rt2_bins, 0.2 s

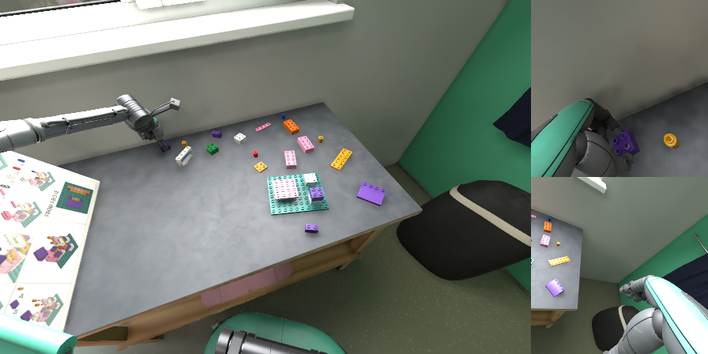R 396 -339 377, 0 0 -100, 100 0 0, 96, tips 15 -12 123, 21 106 124, 4 106 125, -13 107 122, -28 104 102. L 624 504 26, 0 0 -100, -73 -68 0, 15, tips 15 -26 124, 15 -67 125, 7 -44 66, -10 -41 58, -21 -40 53. Base. Head 12 40. Camera 175 18 508, 59 16 -79, 20 -98 -4

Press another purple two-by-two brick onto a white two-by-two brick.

0 128 128 128 128 128 128 0 128 128 128 128 128 128 128 128 128 128 128 128 128 128 128 127 116 148 128 128 125 255 128 128 128 128 128 128 128 128 127 128 128 127 128 128 128 128 128 128 128 128
